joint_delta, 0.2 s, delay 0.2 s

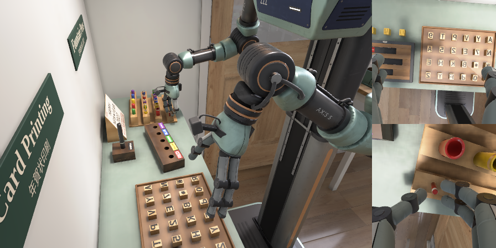R joints -16 21 99 14 -80 79, 338 -365 47, 5 -9 -99, 26 -96 10, 18, tips 0 -18 146, 12 17 147, -12 17 146. L joints -11 15 136 13 -103 101, 402 265 268, 37 0 -93, 0 -100 0, 126, tips 0 75 145, 12 -74 147, -12 -74 147. Torso joints 914. Base. Camera 527 576 625, -22 -80 -56, -96 27 0

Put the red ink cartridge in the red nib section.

R499500501500499505486t500509500i500493500m500494500 B500500500
